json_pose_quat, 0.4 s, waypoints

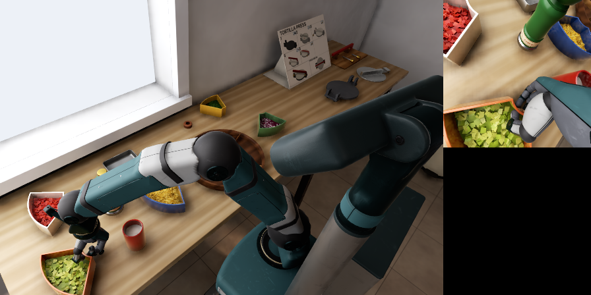R 426 414 823, -10 59 -80, 13 -79 -60, 3, tips 18 33 106, 19 57 107, 6 44 71. Camera -64 457 1645, 46 -55 -69, -72 -69 7
{"arm": {"position": [0.426, 0.414, 0.823], "rotation": [0.316, -0.946, -0.075, 0.026], "gripper": 0.003, "thumb": [0.018, 0.033, 0.106], "index": [0.019, 0.057, 0.107], "middle": [0.006, 0.044, 0.071]}}

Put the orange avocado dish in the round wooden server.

{"arm": {"position": [0.426, 0.414, 0.846], "gripper": 0.000, "thumb": [0.018, 0.040, 0.103], "index": [0.020, 0.050, 0.104], "middle": [0.006, 0.044, 0.066]}}
